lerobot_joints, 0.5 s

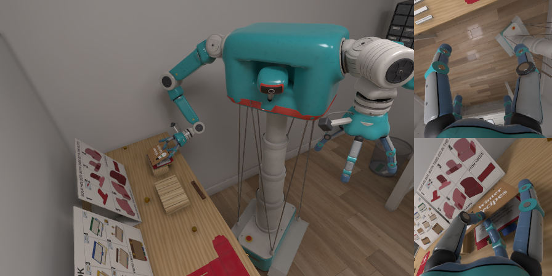R joints 22 61 -103 98 -44 -92 -31, 310 -484 96, 86 -44 -25, -22 12 -97, 0, tips 0 -4 122, 78 0 121, 0 5 122, -78 0 120. L joints 67 74 -43 110 -80 107 -38, 410 336 472, 0 0 -100, 0 -100 0, 126, tips 0 73 123, 73 0 123, 0 -73 123, -73 0 123. Torso joints 663. Base. Camera 901 337 851, -61 -53 -59, -59 80 -11
{"right_j1.pos": 22.0, "right_j2.pos": 60.6, "right_j3.pos": -102.6, "right_j4.pos": 98.0, "right_j5.pos": -43.8, "right_j6.pos": -92.5, "right_j7.pos": -31.5, "right_grip.pos": 0, "right_thumb_x.pos": 0.0, "right_thumb_y.pos": -3.8, "right_thumb_z.pos": 121.6, "right_index_x.pos": 78.0, "right_index_y.pos": 0.0, "right_index_z.pos": 120.7, "right_middle_x.pos": 0.0, "right_middle_y.pos": 4.9, "right_middle_z.pos": 122.0, "right_ring_x.pos": -77.9, "right_ring_y.pos": 0.0, "right_ring_z.pos": 120.5, "left_j1.pos": 67.1, "left_j2.pos": 74.3, "left_j3.pos": -42.5, "left_j4.pos": 110.2, "left_j5.pos": -80.5, "left_j6.pos": 107.1, "left_j7.pos": -37.8, "left_grip.pos": 100, "left_thumb_x.pos": 0.0, "left_thumb_y.pos": 72.7, "left_thumb_z.pos": 123.1, "left_index_x.pos": 72.8, "left_index_y.pos": 0.0, "left_index_z.pos": 123.1, "left_middle_x.pos": 0.0, "left_middle_y.pos": -72.8, "left_middle_z.pos": 123.1, "left_ring_x.pos": -72.8, "left_ring_y.pos": 0.0, "left_ring_z.pos": 123.1, "t1.pos": 663.2, "forward.pos": 0.0, "left.pos": 0.0, "turn_left.pos": 0.0}

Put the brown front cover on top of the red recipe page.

{"right_j1.pos": 21.5, "right_j2.pos": 59.6, "right_j3.pos": -102.3, "right_j4.pos": 96.7, "right_j5.pos": -43.7, "right_j6.pos": -93.0, "right_j7.pos": -31.2, "right_grip.pos": 0, "right_thumb_x.pos": 0.0, "right_thumb_y.pos": 19.2, "right_thumb_z.pos": 102.6, "right_index_x.pos": 75.5, "right_index_y.pos": 0.0, "right_index_z.pos": 121.7, "right_middle_x.pos": 0.0, "right_middle_y.pos": -28.5, "right_middle_z.pos": 89.2, "right_ring_x.pos": -76.9, "right_ring_y.pos": 0.0, "right_ring_z.pos": 121.3, "left_j1.pos": 67.1, "left_j2.pos": 74.3, "left_j3.pos": -42.5, "left_j4.pos": 110.2, "left_j5.pos": -80.5, "left_j6.pos": 107.1, "left_j7.pos": -37.8, "left_grip.pos": 100, "left_thumb_x.pos": 0.0, "left_thumb_y.pos": 72.7, "left_thumb_z.pos": 123.1, "left_index_x.pos": 72.8, "left_index_y.pos": 0.0, "left_index_z.pos": 123.1, "left_middle_x.pos": 0.0, "left_middle_y.pos": -72.8, "left_middle_z.pos": 123.1, "left_ring_x.pos": -72.8, "left_ring_y.pos": 0.0, "left_ring_z.pos": 123.1, "t1.pos": 663.2, "forward.pos": 0.0, "left.pos": 0.0, "turn_left.pos": 0.0}
